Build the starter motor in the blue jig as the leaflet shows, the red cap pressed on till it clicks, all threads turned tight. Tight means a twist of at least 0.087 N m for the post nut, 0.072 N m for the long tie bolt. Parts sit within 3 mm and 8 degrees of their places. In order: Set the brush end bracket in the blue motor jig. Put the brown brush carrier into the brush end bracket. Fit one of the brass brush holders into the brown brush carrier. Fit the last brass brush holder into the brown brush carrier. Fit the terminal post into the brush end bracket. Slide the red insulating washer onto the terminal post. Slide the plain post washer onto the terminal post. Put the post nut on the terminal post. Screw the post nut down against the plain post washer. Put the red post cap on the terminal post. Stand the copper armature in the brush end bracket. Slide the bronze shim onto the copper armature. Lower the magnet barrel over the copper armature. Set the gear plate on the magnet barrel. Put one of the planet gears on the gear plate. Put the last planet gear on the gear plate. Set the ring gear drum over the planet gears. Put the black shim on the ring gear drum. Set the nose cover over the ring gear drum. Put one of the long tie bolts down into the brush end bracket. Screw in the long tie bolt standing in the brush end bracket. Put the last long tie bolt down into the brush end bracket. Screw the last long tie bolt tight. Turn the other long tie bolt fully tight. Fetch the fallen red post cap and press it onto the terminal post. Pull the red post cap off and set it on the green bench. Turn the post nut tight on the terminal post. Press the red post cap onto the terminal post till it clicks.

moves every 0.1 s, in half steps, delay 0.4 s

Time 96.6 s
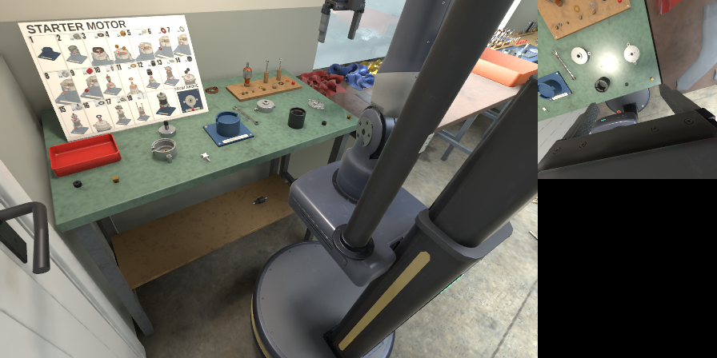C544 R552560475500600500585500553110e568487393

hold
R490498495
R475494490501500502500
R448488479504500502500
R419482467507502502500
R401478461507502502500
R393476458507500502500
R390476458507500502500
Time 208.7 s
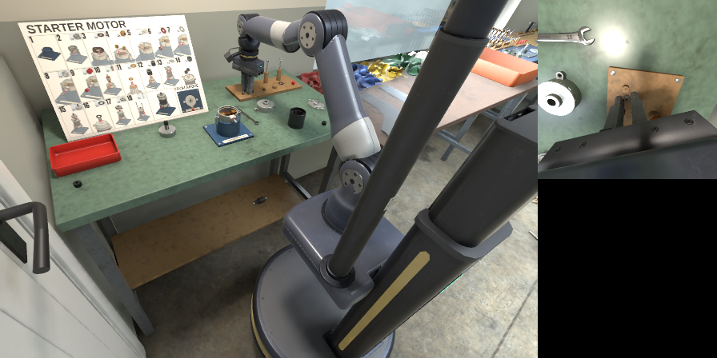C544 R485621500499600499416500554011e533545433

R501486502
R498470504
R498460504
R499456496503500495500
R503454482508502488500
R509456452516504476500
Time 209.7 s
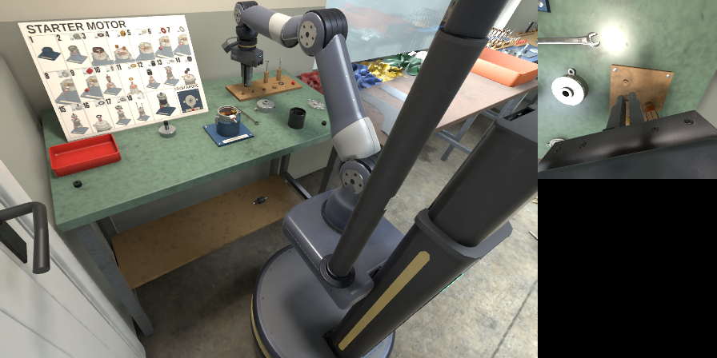C544 R484612499504600502416502554009e533543431

R534460413561486464500
R526458420565476471500
R516458423567466477500
R504462425565458484500
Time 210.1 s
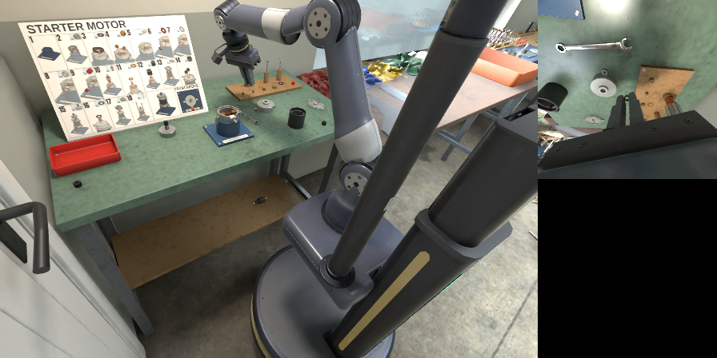C544 R489604481532591527419511558009e534532412

R493468421563446491500
R481478416557436496500
R473490407550430500500
R468502395541422502500
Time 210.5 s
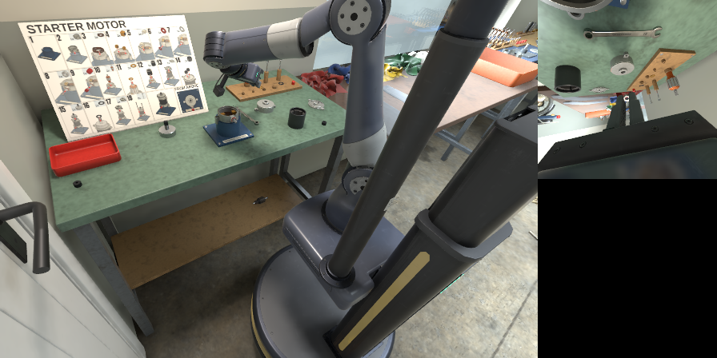C544 R495595463540558571411504546009e542524393

R470516391533420501500
R476536402521430500500
R483554422513446500500
R488562455507466499500
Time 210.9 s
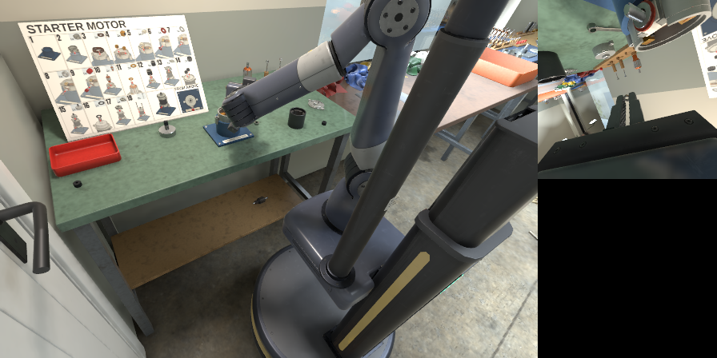C544 R491590444500519598400496501009e551520382

R490560488503484497500
R491544505
R494524511500500500500
hold
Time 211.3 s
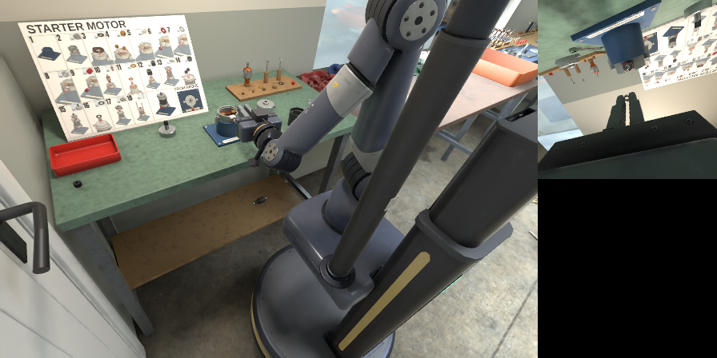C544 R486597423450501587413499450009e551520378

R501502504500500500500
hold
hold
hold
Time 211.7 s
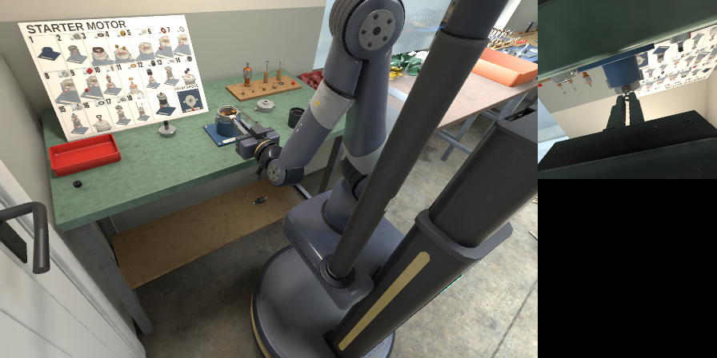C544 R483607422444500583417500444009e537525376

hold
hold
R503498503
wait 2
R501500502
hold
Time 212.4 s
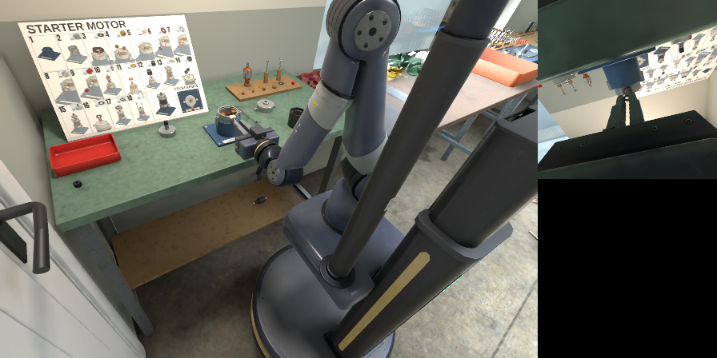C544 R483607422444500583417500444009e537525376

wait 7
R500500503
R497500505
R495500507
R497498508
R498498507
R498498507
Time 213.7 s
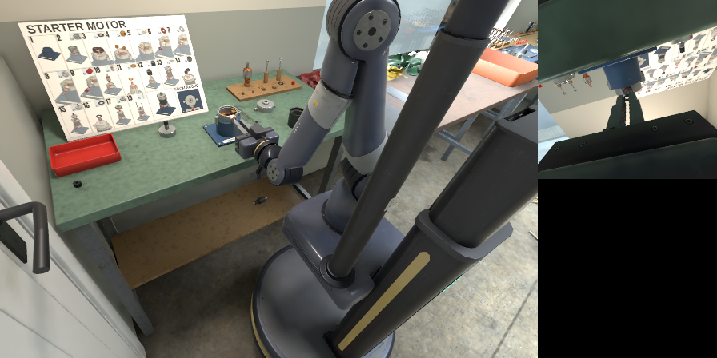C544 R483607423444500583417500444009e537525377

hold
hold
hold
R500500503
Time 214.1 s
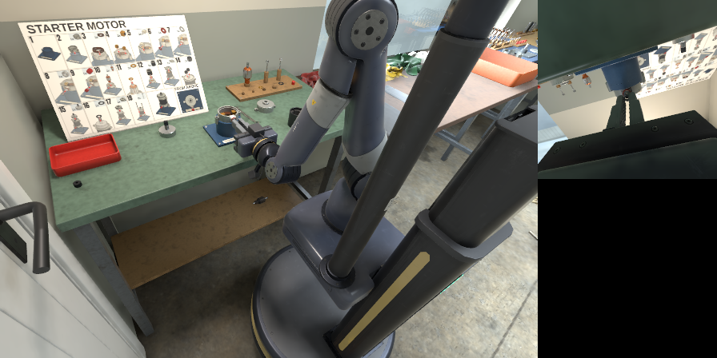C544 R482607424444500583417500444009e536525377

R498500507
R497500508
R497498508
R498498507
R498500504
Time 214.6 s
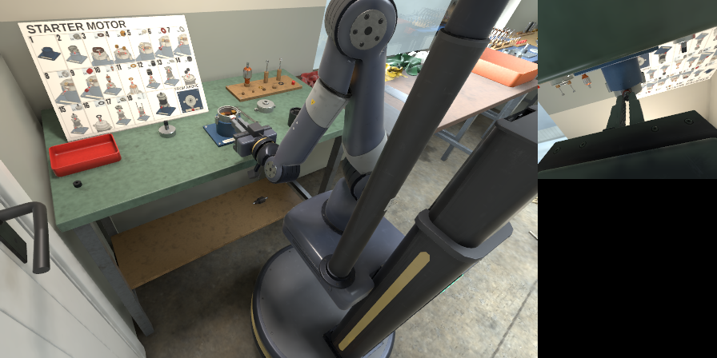C544 R482607425444500583417500444009e536525378

R500500503
hold
hold
R501500502474498541500
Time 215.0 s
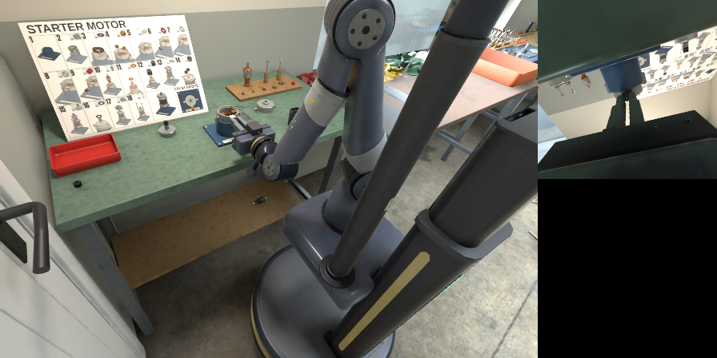C544 R481607426444500583417500444009e536525379

R503500503449498578500
R503500503438500593500
R503502503438500593500
R503502503438500590500
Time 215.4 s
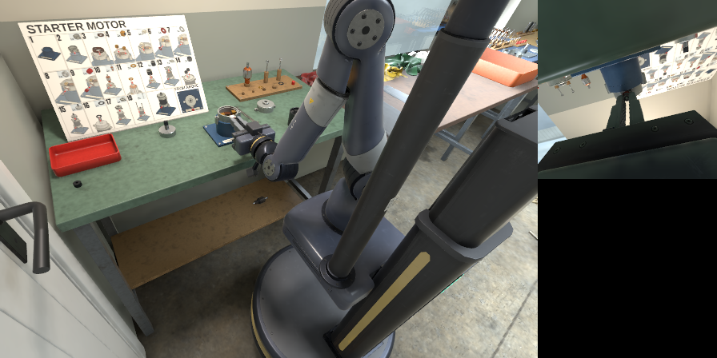C544 R481607426444500583417497444009e536525379

R503502503436500592500
R503504503438500593500
R503504503438500593500
R501504502436498592500
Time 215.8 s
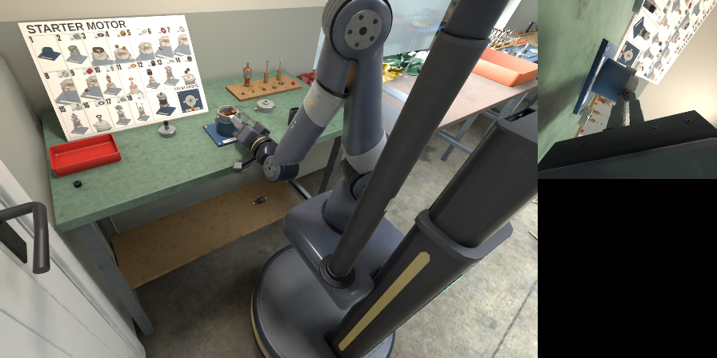C544 R481607426444499583446424463009e535525379

R501504502441500585500
R501504502463500553500
R501502502487500519500
hold
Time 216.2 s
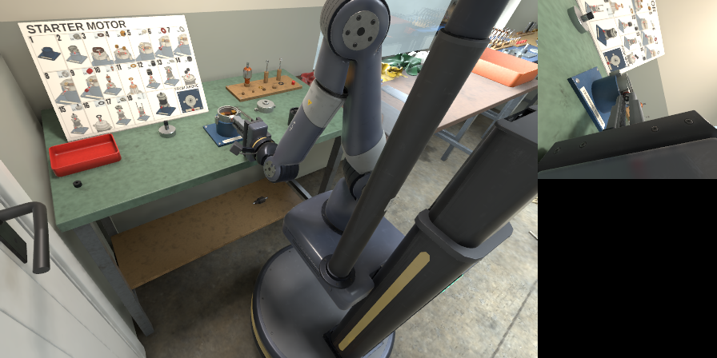C544 R481608427444500583511401507009e534526379

hold
R501502502499500498507
hold
hold
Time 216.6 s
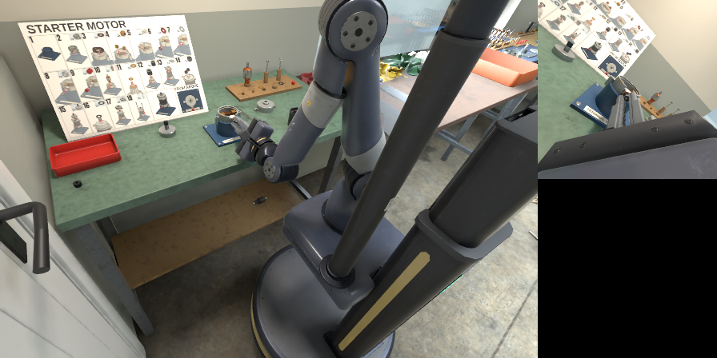C544 R481608427444499583542414528009e533526379

hold
R501498502503500495500
R501498502524500464500
R503496500548500430500
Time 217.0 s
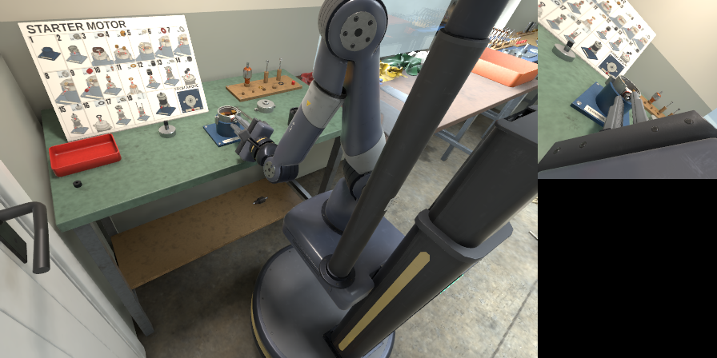C544 R481608427444500583542414528016e533526379

R503496500559500412500
R500496500562502407500
R500498500562502407500
R500498500561500408500
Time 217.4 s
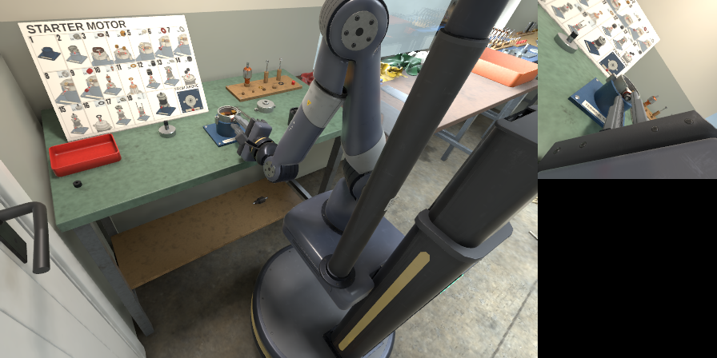C544 R481608427444500583525405517016e534526379

R500498500562500407500
R500498500562500410500
R500500500564500408500
R500500500562500407500
